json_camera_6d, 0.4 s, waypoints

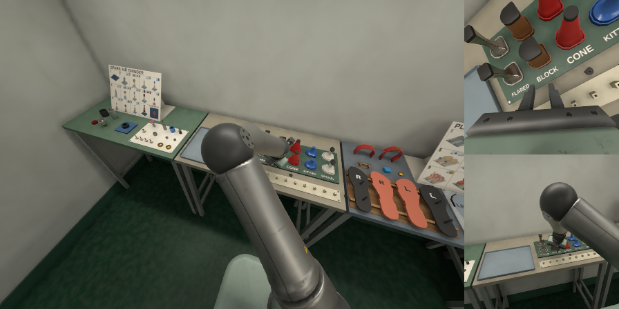R 203 36 843, 13 28 95, 69 66 -29, 27. Base. Camera 706, 0 -66 -75
{"arm": {"position": [0.203, 0.036, 0.843], "rotation": [0.712, -0.694, 0.107, 0.691, 0.664, -0.287], "gripper": 0.027}, "base": [0.000, 0.000, 0.000]}

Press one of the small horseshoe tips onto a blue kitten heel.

{"arm": {"position": [0.254, 0.072, 0.813], "rotation": [0.375, -0.927, 0.007, 0.922, 0.372, -0.109], "gripper": 0.027}, "base": [0.000, 0.000, 0.000]}
